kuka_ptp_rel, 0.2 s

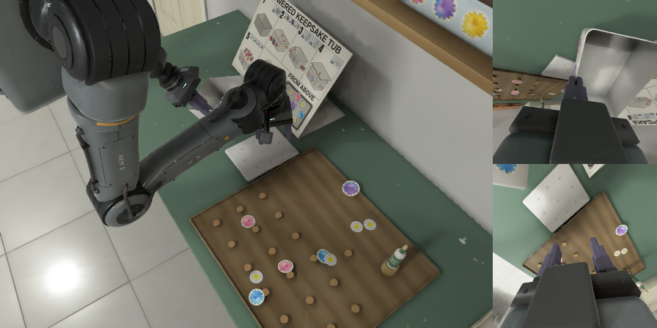R joints -17 -6 4 126 -18 -98 -43, 361 -227 200, 20 2 -98, 80 -59 15, 58. L joints -24 9 -24 114 -19 -53 151, 326 16 128, 41 -44 -80, 89 37 26, 2. Torso joints 606. Base. Camera -89 -654 923, 38 45 -81, 76 -66 -1

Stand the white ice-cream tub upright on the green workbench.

R: PTP_REL {A1 5.63, A2 -2.69, A3 6.57, A4 -8.10, A5 -4.53, A6 -2.28, A7 -18.69}
L: PTP_REL {A1 5.35, A2 0.06, A3 -7.59, A4 -0.85, A5 12.19, A6 -15.23, A7 -3.41}
L: GRIP(0.4)
